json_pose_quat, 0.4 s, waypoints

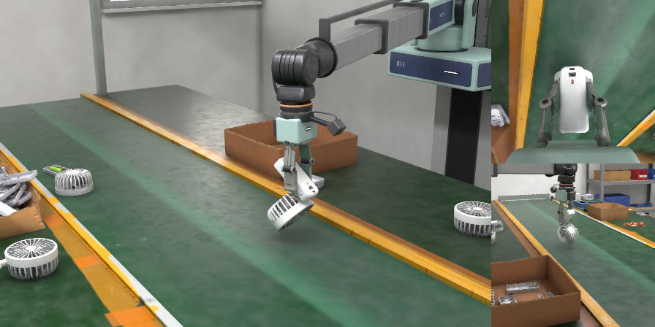R 915 435 131, -1 5 -100, 93 36 0, 41. Camera 1655 1448 558, -50 -82 -30, -85 52 -1
{"arm": {"position": [0.915, 0.435, 0.131], "rotation": [0.019, -0.564, -0.825, -0.015], "gripper": 0.041}}

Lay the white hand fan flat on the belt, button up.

{"arm": {"position": [0.914, 0.438, 0.136], "rotation": [0.167, -0.553, -0.808, -0.115], "gripper": 0.031}}
